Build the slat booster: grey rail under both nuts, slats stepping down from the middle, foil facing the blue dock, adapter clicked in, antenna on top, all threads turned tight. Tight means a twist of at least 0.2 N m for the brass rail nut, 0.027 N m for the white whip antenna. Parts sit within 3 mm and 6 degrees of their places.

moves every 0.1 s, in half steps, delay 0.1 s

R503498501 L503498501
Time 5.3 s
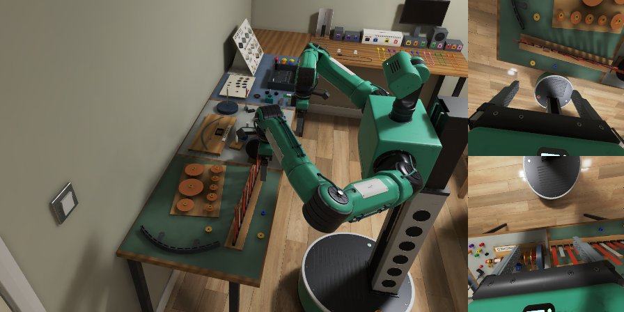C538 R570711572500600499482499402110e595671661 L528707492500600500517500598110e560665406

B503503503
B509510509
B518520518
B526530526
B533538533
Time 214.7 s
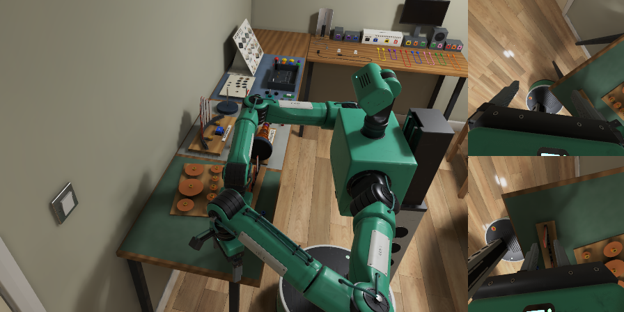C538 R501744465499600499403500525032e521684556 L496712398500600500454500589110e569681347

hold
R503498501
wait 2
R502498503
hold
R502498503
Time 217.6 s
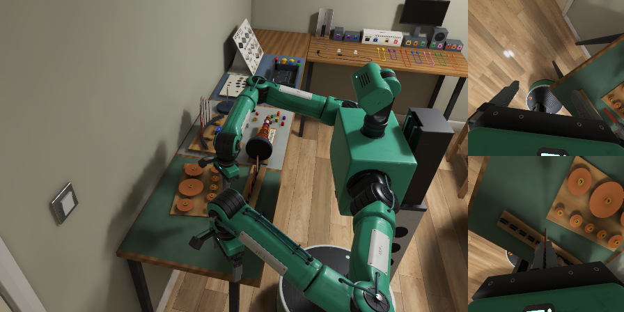C538 R492740509499600499458500591003e528679600 L496712398500600500453500589110e570681347

R498494634502564499500
R498494631502564499500
R497494629500566500500e559492588
R495494630500566500500
R497492632500564500500
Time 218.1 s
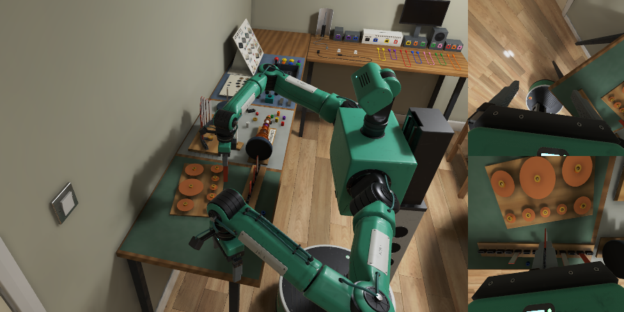C538 R491739548499600499525501597003e544678626 L496712398500600500453500589110e570681347

R495494633502566499500
R494492631502566499500
R495492630500564500500
R497494629500564500500e563504552
R497494632502566499500e557500542
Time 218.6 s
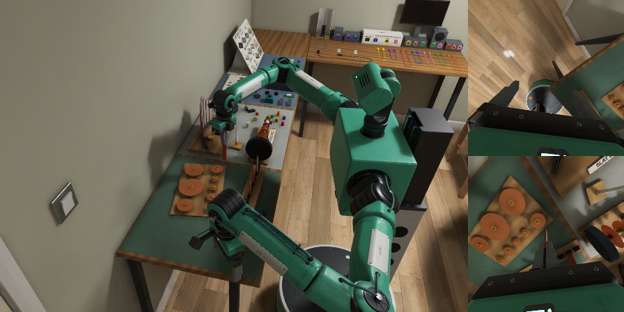C538 R489738580499600499573501569003e562680643 L495712398500600500454500589110e570681347

R495494630502566499500
R495494630500564500500
R495494630500564500500
R495492630500566500500
R497494629502566499500
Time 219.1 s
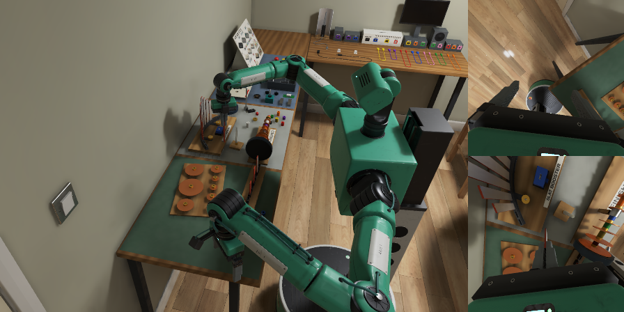C538 R488736616500600498599500514003e576682652 L496712398500600500454500589110e570681347

R496494628503564501500e521500510
R494494629503564501500e513496506
R493492630500566500500
R493494630500566500500
R488500626503562501500
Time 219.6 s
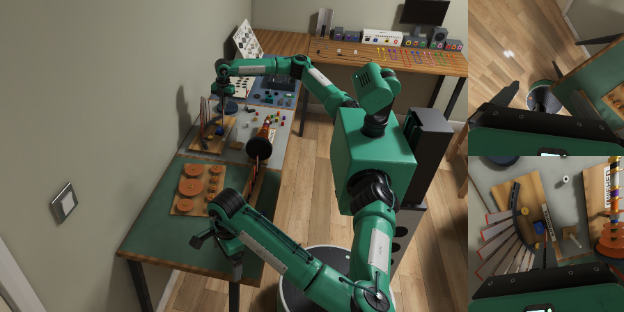C538 R486735652500600498588499453003e580683654 L496712398500600500454500589110e570681347

R463518606503544501500
R439534581503522501500
R438536551
R452528529503500501500
R476514511
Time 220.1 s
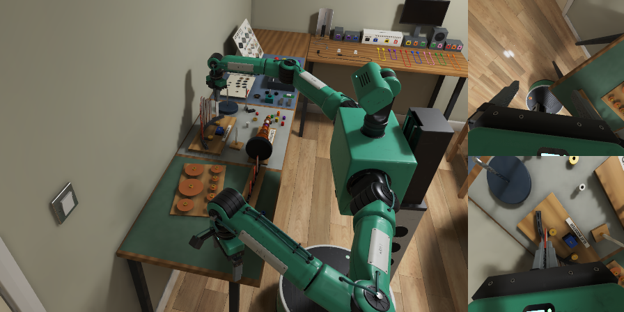C538 R475742675500600499572499430003e562687644 L495712398500600500454500589110e570681347

R494502502
hold
hold
hold
hold
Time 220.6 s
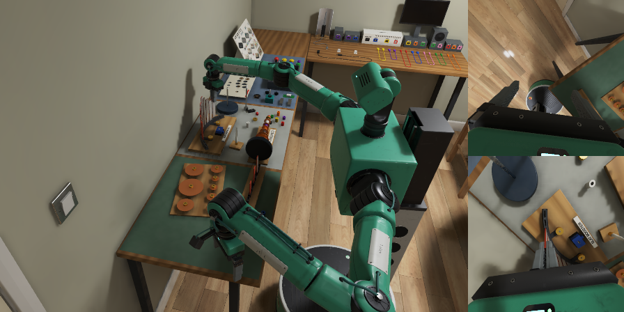C538 R473743676500600499572500430003e560687643 L496712398500600500454500589110e570681347

R502498496
R504498495
hold
R502498499
hold
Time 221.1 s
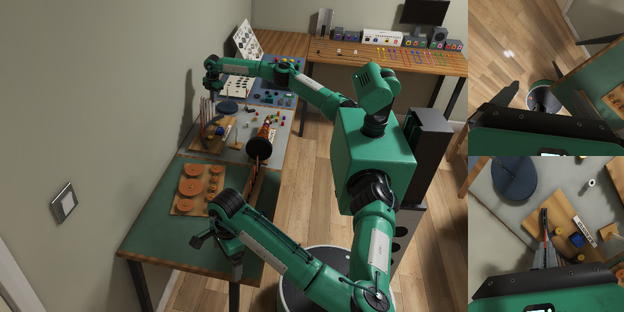C538 R473743676500600499572500431003e561687643 L496712398500600500454500589110e570681347

hold
R504500499
R503502501
R503504501
R501504497
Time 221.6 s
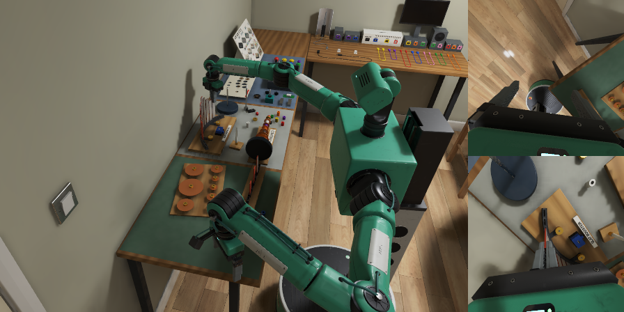C538 R473744676500600499572500431003e560688643 L496712398500600500454500589110e570681347

R501504497
R501504497
R502506499
R502508499
hold
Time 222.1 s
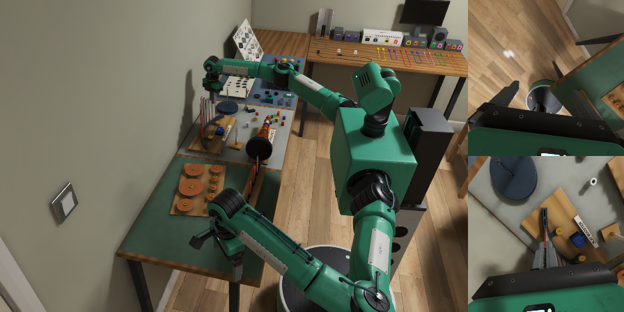C538 R472745676500600500572500431003e560688643 L496712398500600500454500589110e570681347

hold
R502498499
R503488501
R503486501
hold
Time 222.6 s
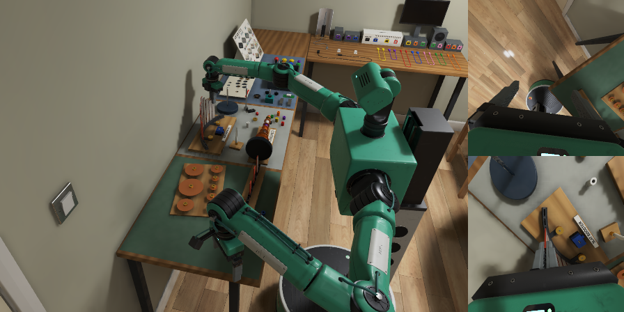C538 R472744676500600499572500431003e560687643 L495712398500600500454500589110e570681347

hold
hold
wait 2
R504496499
hold
hold
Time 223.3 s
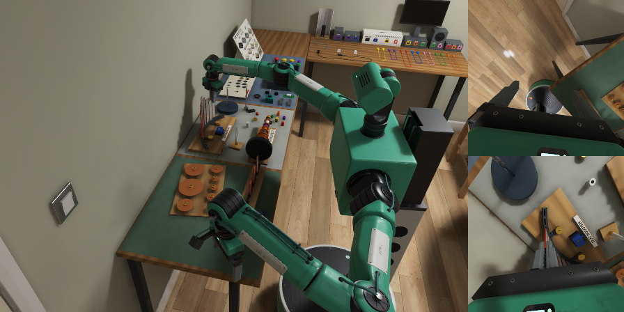C538 R473743676500600499572500431003e560687643 L496712398500600500454500589110e570681347

hold
R506502501
R507504503501500502500
R506504501
R502504499
R501504497
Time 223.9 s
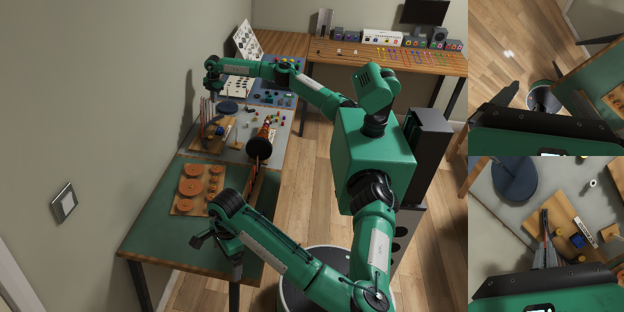C538 R473744676499600500572501431003e561688644 L496712398500600500454500589110e570681347

R501504497
R501504497
R502504499
hold
hold
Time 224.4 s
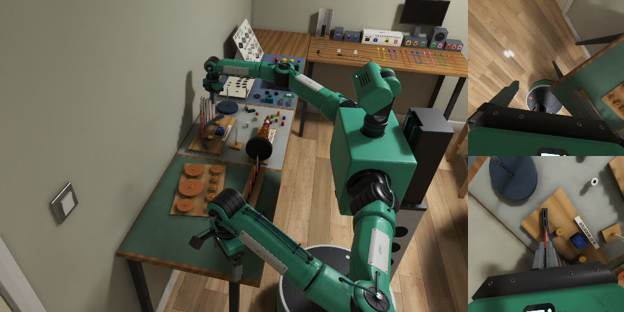C538 R473746676499600500572500431003e561688643 L496712398500600500454500589110e570681347

hold
hold
hold
R503506498
R504514499
